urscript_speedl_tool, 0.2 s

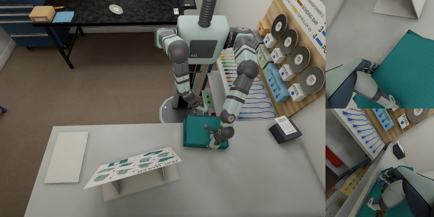R 239 936 510, -1 99 -11, 100 0 -9, 44, tips 13 11 104, 18 68 106, 4 68 105, -9 68 102. L 272 925 340, 0 77 64, 12 -63 76, 81, tips 13 11 103, 18 -91 103, 3 -92 104, -11 -91 102. Base. Camera 1874, 0 86 50, 100 0 0

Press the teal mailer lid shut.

speedl(in_tool([-0.029, 0.004, 0.028, 0.03, -0.36, 0.00]), a=5) # right
rq_move(116) # right
set_thumb([0.000, 0.000, 0.000]) # right
set_index([0.000, 0.000, 0.000]) # right
set_middle([0.000, 0.000, 0.000]) # right
set_ring([-0.007, 0.002, 0.004]) # right
speedl(in_tool([0.000, 0.000, 0.000, 0.00, 0.00, 0.00]), a=5) # left
rq_move(19) # left
set_thumb([0.000, 0.000, 0.000]) # left
set_index([0.000, 0.005, 0.001]) # left
set_middle([0.000, 0.007, 0.005]) # left
set_ring([0.005, 0.000, -0.002]) # left
set_base([0.000, 0.000, 0.00])
